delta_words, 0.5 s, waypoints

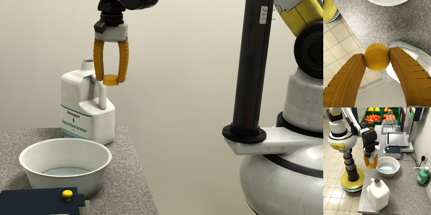R -127 420 1413, 1 100 0, -99 1 12, 44. Camera 671, 2 33 94, 100 -5 0

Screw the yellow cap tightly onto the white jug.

R left 50 up 63 away 78 ccw 33 tipleft 1 close 10
